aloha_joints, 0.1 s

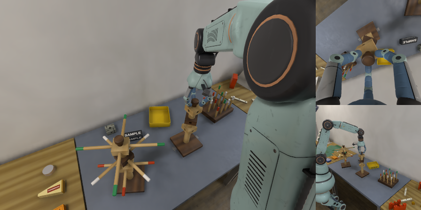R joints 28 7 99 4 66 -61, 391 -199 315, 0 0 -100, 84 54 -1, 37, tips 0 -27 147, 23 13 146, -23 13 147. Torso joints 273. Base. Head -29 42. Camera 46 170 730, 65 -35 -67, -48 -88 0
[0.480, 0.129, 1.732, 0.064, 1.160, -1.068, 0.26, 0.000, -0.027, 0.147, 0.023, 0.013, 0.146, -0.023, 0.013, 0.147, 0.273, 0.000, 0.000, 0.000, -0.499, 0.738]

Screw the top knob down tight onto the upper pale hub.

[0.482, 0.129, 1.733, 0.066, 1.158, -1.560, 0.26, 0.000, -0.026, 0.147, 0.023, 0.013, 0.146, -0.023, 0.013, 0.147, 0.273, 0.000, 0.000, 0.000, -0.496, 0.738]
